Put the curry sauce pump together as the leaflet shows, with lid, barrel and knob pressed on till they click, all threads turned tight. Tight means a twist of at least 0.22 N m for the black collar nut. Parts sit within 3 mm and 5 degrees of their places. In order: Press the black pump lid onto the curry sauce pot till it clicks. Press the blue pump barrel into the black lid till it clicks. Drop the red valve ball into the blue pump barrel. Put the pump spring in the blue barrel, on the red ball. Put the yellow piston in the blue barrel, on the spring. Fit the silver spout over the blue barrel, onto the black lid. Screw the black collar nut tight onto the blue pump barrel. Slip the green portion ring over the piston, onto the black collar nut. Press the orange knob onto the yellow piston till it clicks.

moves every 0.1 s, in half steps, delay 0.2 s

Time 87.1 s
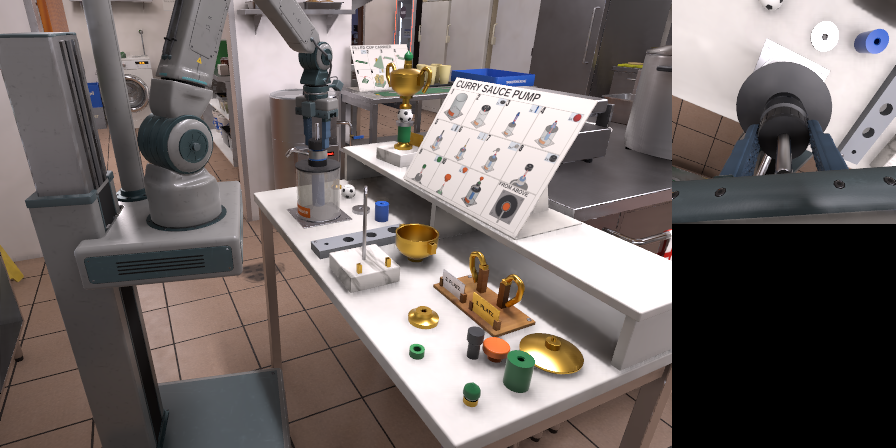C524 R488574558500600500568500426048e444462504

R502500500498604500500
R502500500498604500500
R502500500500602500500
R502500500498602500500
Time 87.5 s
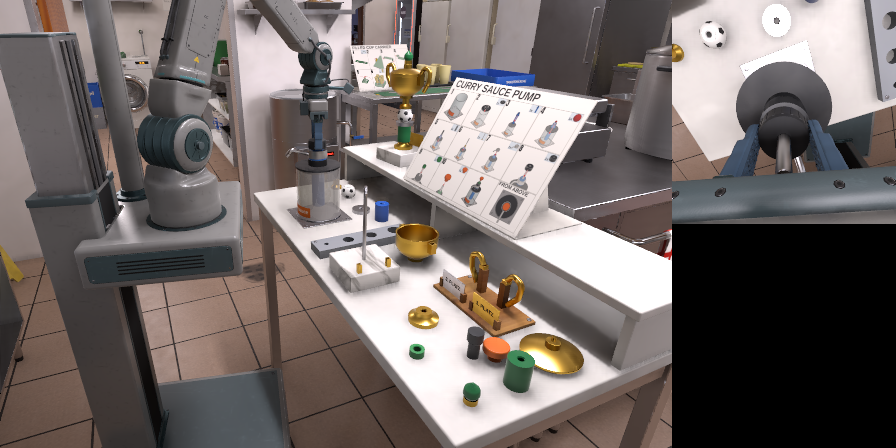C524 R488574559500600500496500400048e440462507

R502500500498604500500
R501500498498604500500
R501500498498604500500
R501500498498604500500
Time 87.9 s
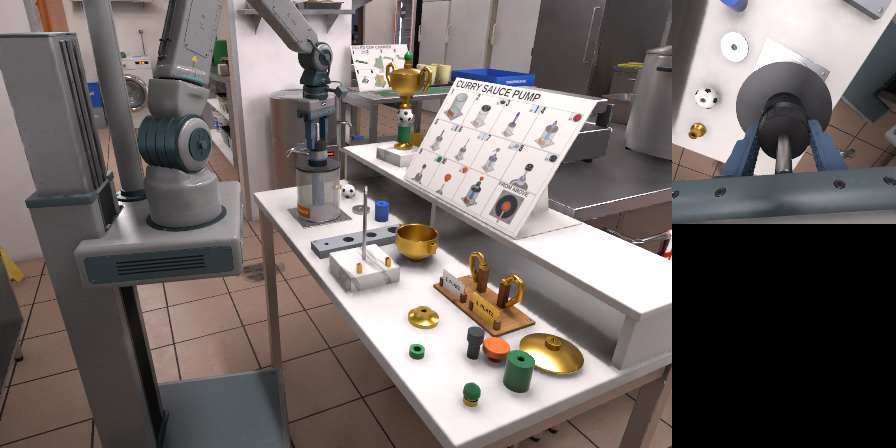C524 R488574559500600500428500431048e438463509

R501500498498604500500
R501500498498604500500
R501500498500604502500
R501500498500602502500e480506521
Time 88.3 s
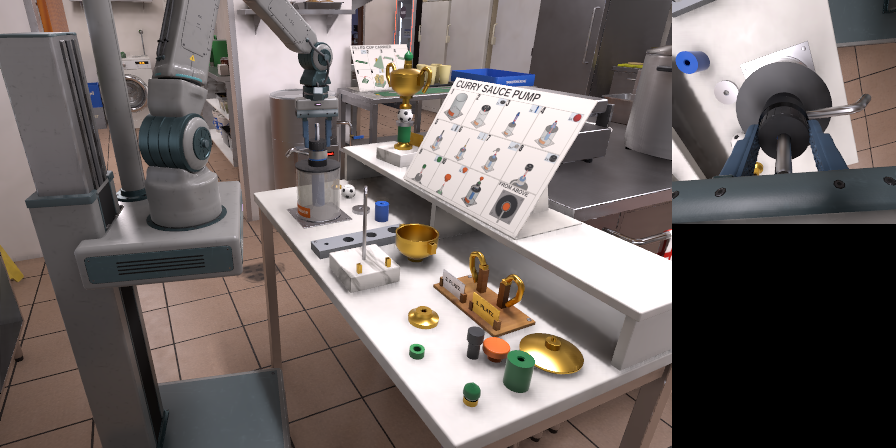C524 R488575559500600500400500502048e435463512

R501500498499590502500
R500500498500574502500
R500500498500544502500
hold
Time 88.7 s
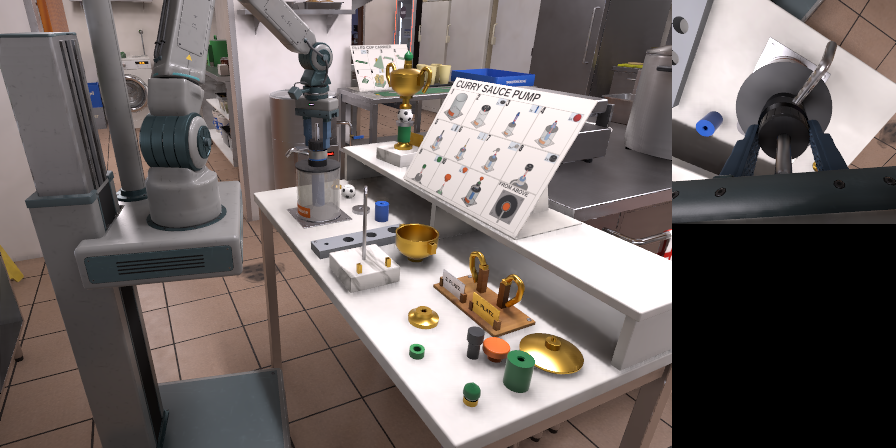C524 R488575559501600500423500563048e431464516

hold
R500498498500500502511
hold
hold
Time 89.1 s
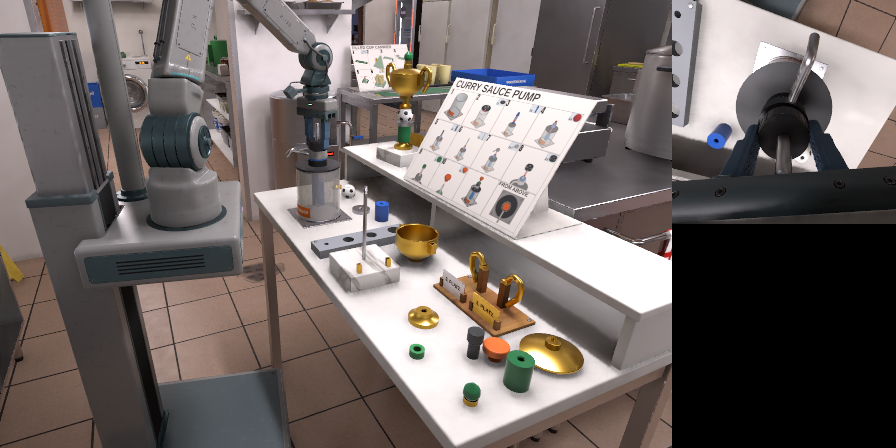C524 R488575559500600500427500569050e430465516

hold
R500502500500494500500
R500502500500466500500
R500500500500436500500
